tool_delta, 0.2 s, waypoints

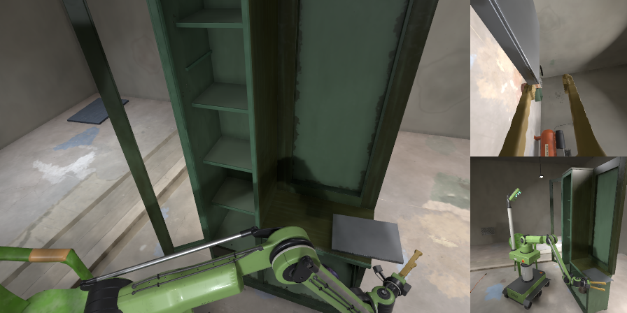R 625 1086 665, 77 6 64, 4 -100 4, 56. Camera 1639, -5 61 79, 100 9 0

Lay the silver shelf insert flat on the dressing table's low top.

R502507500503518499500
